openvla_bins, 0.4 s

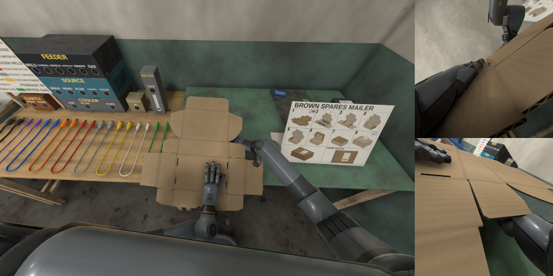R 146 76 831, -21 45 87, -76 -63 14, 27, tips 59 103 74, 33 140 100, 6 153 101, -22 144 97. L 34 209 753, 7 -34 94, -6 94 35, 27, tips 59 -103 74, 33 -143 96, 6 -150 105, -22 -144 98. Base. Camera 1462, 0 -61 -80

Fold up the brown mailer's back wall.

129 128 129 128 128 128 72 128 128 128 128 128 128 128 128 128 128 128 128 128 128 128 128 128 128 74 129 129 128 128 128 128 128 126 125 128 128 128 128 128 128
